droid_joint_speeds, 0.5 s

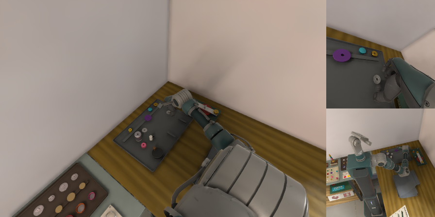R joints -3 39 14 89 29 -59 15, 482 -495 22, 1 -1 -100, 91 -41 1, 24, tips 17 19 107, 16 74 107, 6 43 74, -10 40 66, -21 39 60. Torso joints 763. Base. Head -46 48. Camera 107 -62 682, 47 -48 -75, -72 -70 0

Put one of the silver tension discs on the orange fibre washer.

[0.01, -0.04, -0.03, -0.10, -0.02, 0.10, -0.03, 0.75, 0.000, 0.000, 0.000, 0.000, 0.000, 0.000, 0.000, 0.000, 0.000, 0.000, 0.000, 0.000, 0.000, 0.000, 0.000, 0.000, 0.000, 0.000, 0.000, 0.00, 0.00]
